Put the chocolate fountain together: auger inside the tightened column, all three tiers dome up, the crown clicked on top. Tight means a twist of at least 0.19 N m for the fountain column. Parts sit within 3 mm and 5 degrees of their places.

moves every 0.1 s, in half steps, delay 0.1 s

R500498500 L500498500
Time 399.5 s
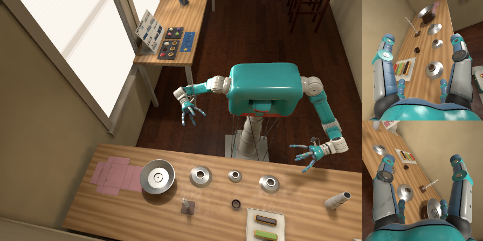C555 R476777440539517409408501461126t500427623i572500623m500572623r428500623e473818537 L616801374406532485478480595126t500573623i573500623m500427623r427500623e693826435

R501492502e500502494 L500492500e508490500
R501480502e503498482 L501480502e523468500
R500466500e504488476 L501464502e529448500
R500454500e500476477 L501452502e529436498
R501444502e493468477 L500444500e527432494
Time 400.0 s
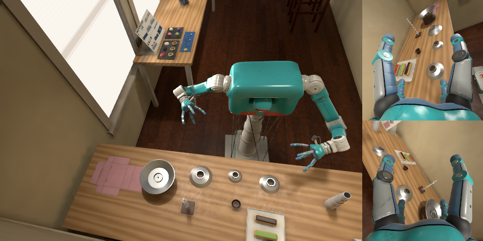C555 R476772440539517409408501461126t500427623i572500623m500572623r428500623e473817534 L616796374406532485478480595126t500573623i573500623m500427623r427500623e697819435

R501444502e495466481 L500444500e521438494
R500454500e500468485 L500456500e513448501
R500458500e503468489 L501458502e511450501
R500456500e503466489 L501456502e513448501
R501458502e503466489 L501456502e513446501
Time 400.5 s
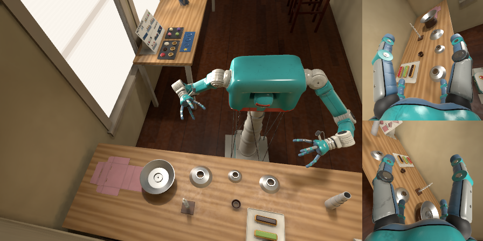C555 R476758440539517409408501461126t500427623i572500623m500572623r428500623e473808529 L616783374406532485478480595126t500573623i573500623m500427623r427500623e702803434

R501458502e503468489 L500458500e513446501
R500462500e507472488 L500464500e511450501
R500476500e511482488 L500476500e509460504
Re509496493 Le507480504
hold
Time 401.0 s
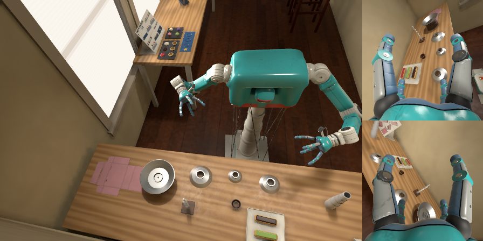C555 R476750440539517409408501461126t500427623i572500623m500572623r428500623e475800526 L616775374406532485478480595126t500573623i573500623m500427623r427500623e705789435

hold
hold
hold
E506500
E527499
E559497
